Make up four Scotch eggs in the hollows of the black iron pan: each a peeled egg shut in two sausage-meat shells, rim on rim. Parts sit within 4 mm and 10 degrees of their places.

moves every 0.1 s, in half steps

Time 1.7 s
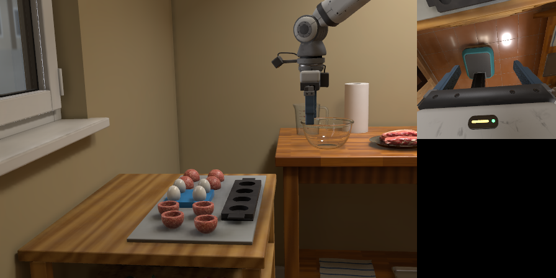C510 R567553583501600500525500597110e633450534

hold
B503500501
B510500502
B520500505
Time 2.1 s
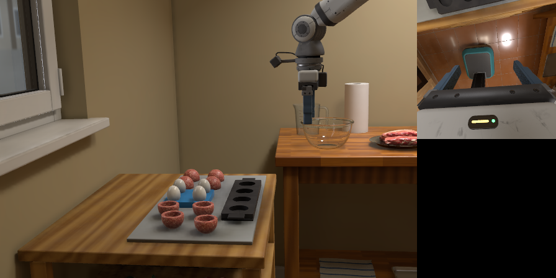C510 R564552583500600500525500597110e631450535

B529500508
B536501512
B542501515
B547501516
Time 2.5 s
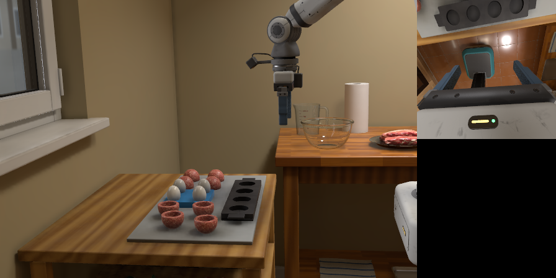C510 R548552585501600500523500597110e617450538

B549501515
B547501516
B544501515
B538502513
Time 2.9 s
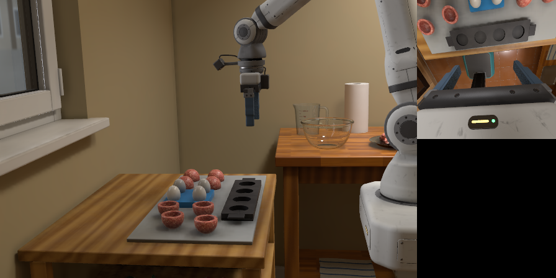C510 R527553586501600500520500598110e598450541

B530502510
B521502506
B511503501
hold
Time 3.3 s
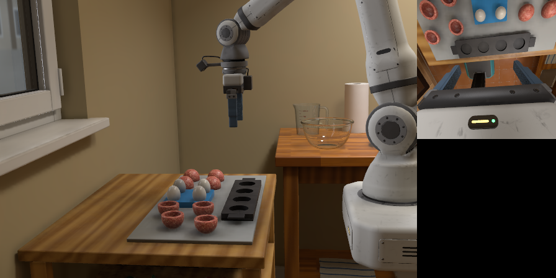C510 R518553586501600500518500598110e588450543

hold
hold
hold
hold
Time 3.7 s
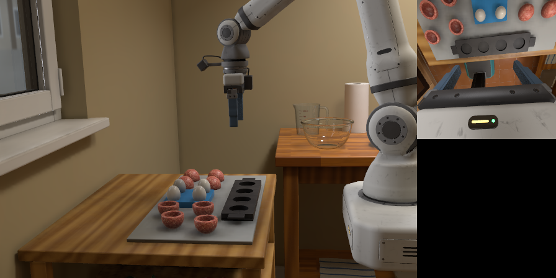C510 R518553586501600500518500598110e588450543

hold
hold
R487510488500500500460 B500500500
R473524476501500503460
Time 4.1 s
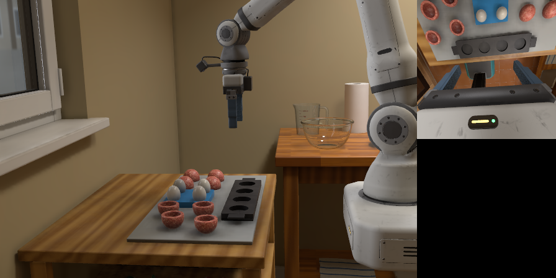C510 R517554585500600500518500598106e587450543

R458540461501500503460
R447548450500500500467
R439552443
R436554439
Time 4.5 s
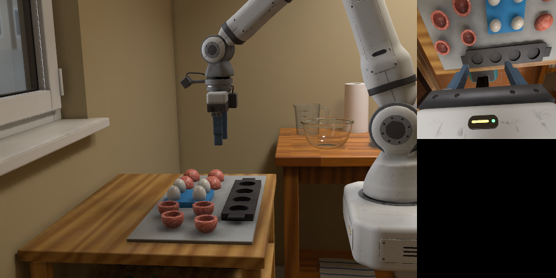C510 R506564574500600500518500598070e578452544

R438556440
R438556440499498502500
R438556440
R438556440
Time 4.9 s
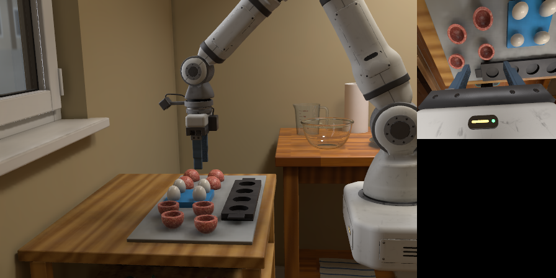C510 R493576561500600500517500599068e564457543

R437556442
R439556443
R444554447
R451550452
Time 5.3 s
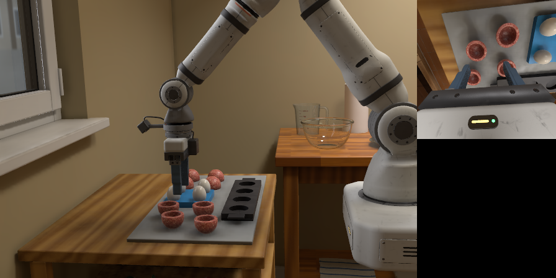C510 R480588550500600500517499599068e550465540

R463538463
R477526478
R489512489
R497504497
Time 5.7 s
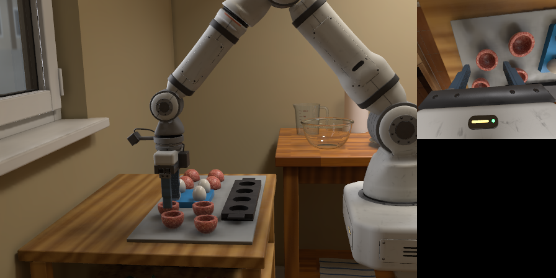C510 R476593545500600500517500599068e543469538

R500500500
R500500500500498500500
hold
hold
R501520503
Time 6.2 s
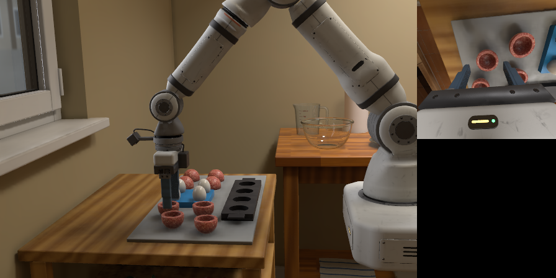C510 R476593545500600500516500599068e543469538

R503540503
R501548503
R500538500
R500524500
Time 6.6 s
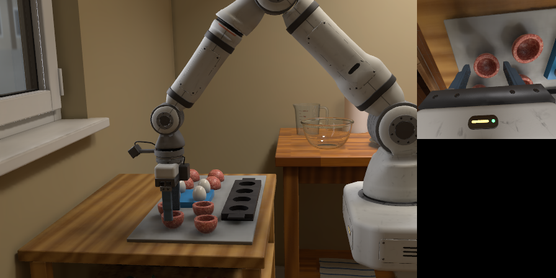C510 R476601546500600500516500599068e539473539

R500512500
hold
hold
R500500500500500500484
hold
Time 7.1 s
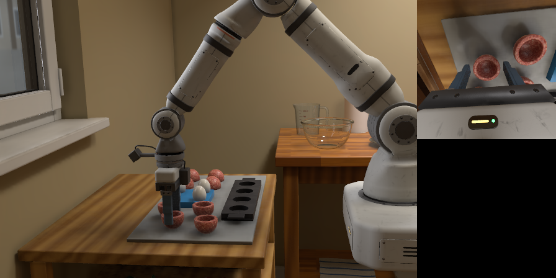C510 R476603546500600500516500599068e538474539

hold
hold
hold
hold
hold
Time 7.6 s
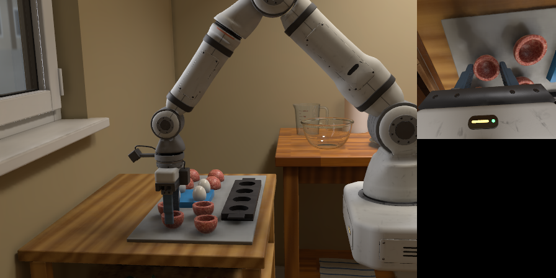C510 R476603546500600500516500599053e537474539

R502498501500500500497
R502498501500500500496
R500500500500500500508
R500500500
R500500500500500500490
hold
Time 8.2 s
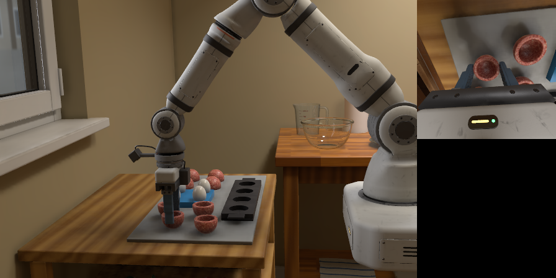C510 R476603546500600500516500599052e538474539

R500500500500500500509
hold
hold
hold
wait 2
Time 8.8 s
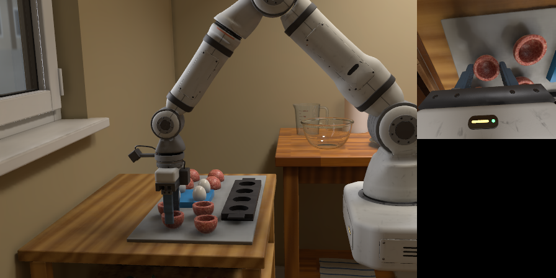C510 R476603546500600500516500599052e537474539

R502478501
R507456503
R531442513
R559444524
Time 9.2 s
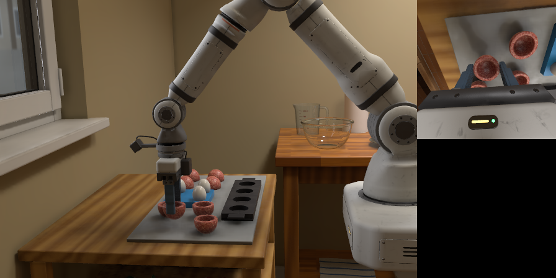C510 R479596547500600500516500599052e543470539

R581458533
R594476539
R599492543
R599502543
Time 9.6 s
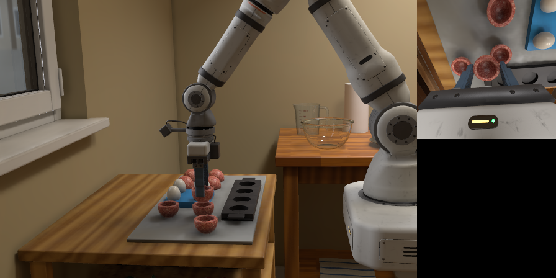C510 R497590555500600500516500599052e557461542

R594510539
R585518535
R562520528
R540520519
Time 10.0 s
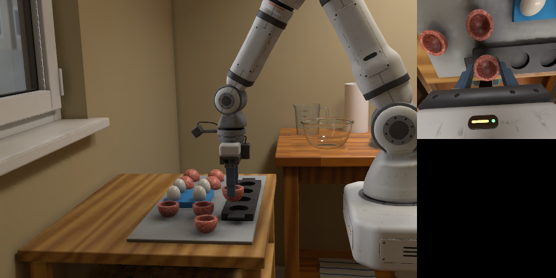C510 R514593562500600500516500599052e565457546

R519512508
R506504502
hold
hold
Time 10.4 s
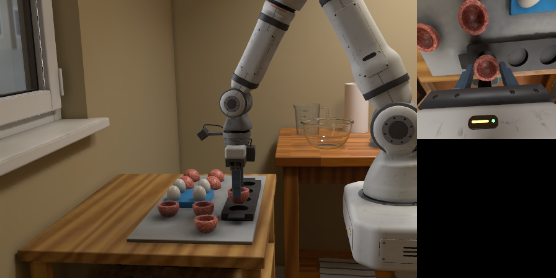C510 R517595563500600500516500599052e565457546

R500514500
R500530500
R500532500
R500524500
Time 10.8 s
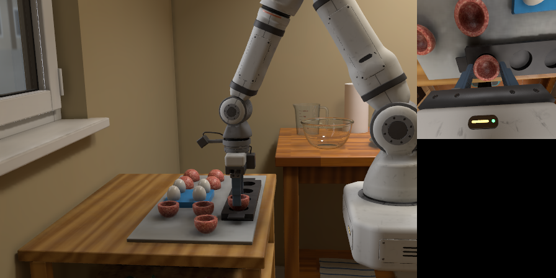C510 R517600563500600500516500599052e561460548

R500514500
R500508500500500500510
hold
hold
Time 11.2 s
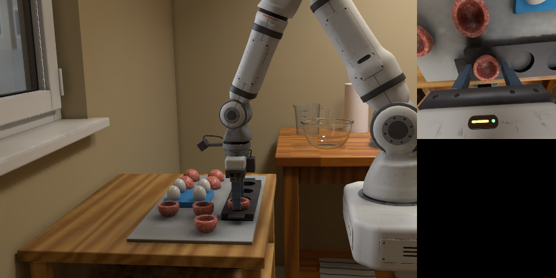C510 R517601563500600500516500599062e559461548

hold
hold
hold
R502484501
R498468504
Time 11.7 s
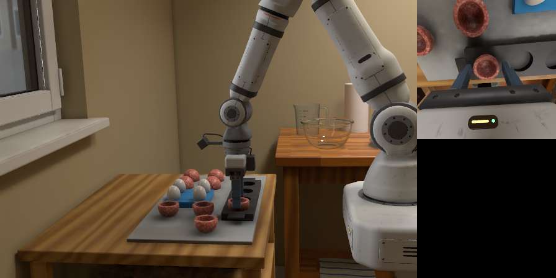C510 R517599563500600500516500599062e560460548

R481462514
R459468526500500500488
R434476540
R421480550
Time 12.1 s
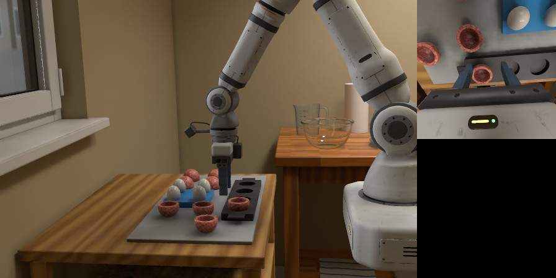C510 R509594568500600500516500599058e561460549

R417482555
R414486556
R414490556
R414492556
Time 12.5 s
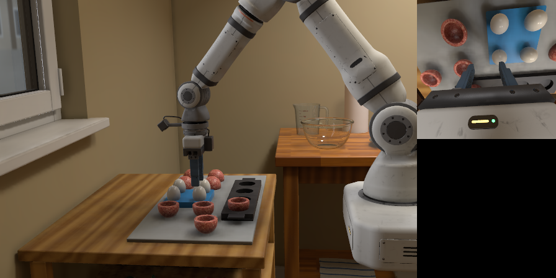C510 R489590581500600500516500599050e552466554

R420494552
R429498547
R445500534
R464502524
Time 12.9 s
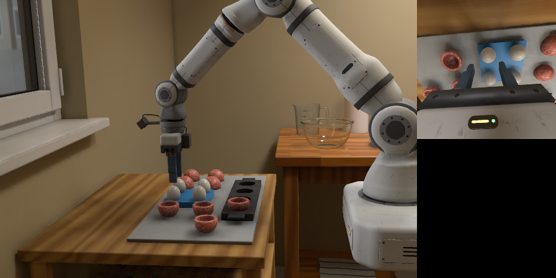C510 R475590590500600500516500599050e543474559

R482502512
hold
hold
hold
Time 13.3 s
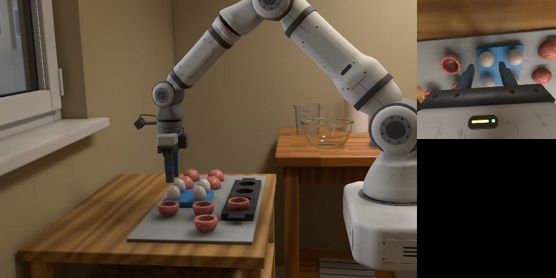C510 R474590591500600500516500599050e542475560

hold
R500516500
R502532501
R502540501
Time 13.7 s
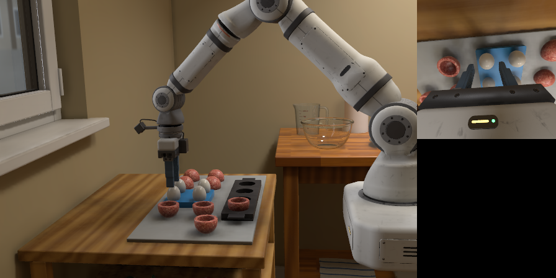C510 R474595591500600500516500599050e540477561

R500536500
R500528500
R500518500
R502510501
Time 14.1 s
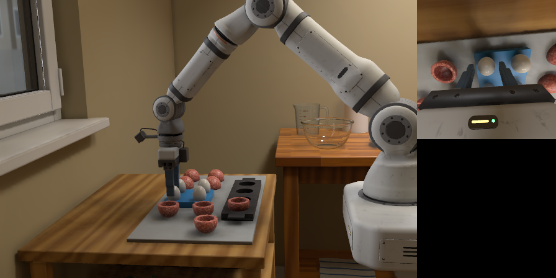C510 R474600591500600500516500599050e538480562

hold
hold
R500500500500500500479
hold
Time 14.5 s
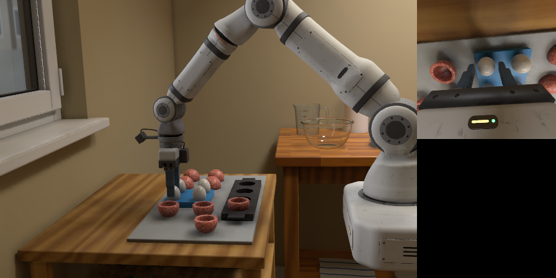C510 R474600591500600500516500599044e538480562

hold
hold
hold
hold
